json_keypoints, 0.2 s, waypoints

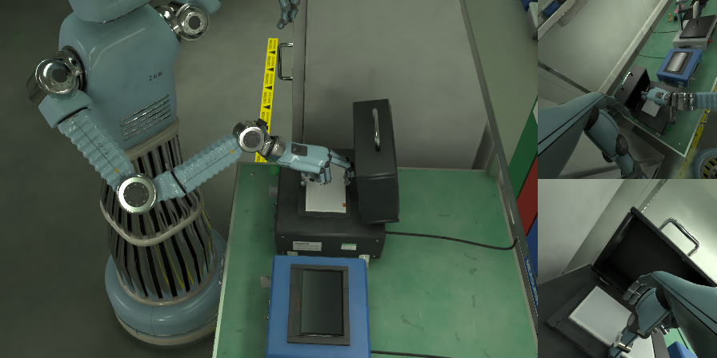R 514 251 941, 12 11 -99, 71 69 16, 92, tips 16 34 129, 25 142 128, 7 143 128, -10 65 58, -22 63 51. L 269 259 1332, -40 -15 -91, -85 -31 42, 108, tips 16 -23 126, 25 -155 127, 6 -155 127, -11 -156 122, -28 -156 103. Camera 1215 -524 2115, -51 43 -75, 66 75 -2
{"right": {"points": [499.8, 237.9, 1059.0, 474.2, 212.2, 931.6, 553.6, 289.7, 949.6], "thumb": [15.8, 33.5, 129.4], "index": [25.2, 141.6, 127.7], "middle": [7.0, 143.2, 128.3], "ring": [-9.8, 64.7, 58.0], "little": [-22.1, 62.8, 51.0]}, "left": {"points": [316.7, 276.1, 1440.6, 214.6, 238.8, 1358.8, 323.8, 278.2, 1304.8], "thumb": [16.1, -22.9, 126.3], "index": [24.9, -155.2, 127.3], "middle": [6.5, -155.2, 127.3], "ring": [-11.4, -155.9, 122.4], "little": [-28.0, -155.7, 103.1]}}

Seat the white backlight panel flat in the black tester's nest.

{"right": {"points": [483.7, 221.1, 1062.8, 476.5, 214.3, 930.8, 551.3, 287.6, 970.4], "thumb": [15.7, 33.6, 129.4], "index": [25.2, 141.0, 127.3], "middle": [7.0, 143.3, 128.5], "ring": [-8.8, 64.7, 58.0], "little": [-22.3, 62.8, 50.9]}, "left": {"points": [317.2, 275.6, 1440.4, 215.1, 238.5, 1358.5, 324.4, 277.8, 1304.6], "middle": [6.5, -155.1, 127.3], "ring": [-11.4, -155.8, 122.5]}}
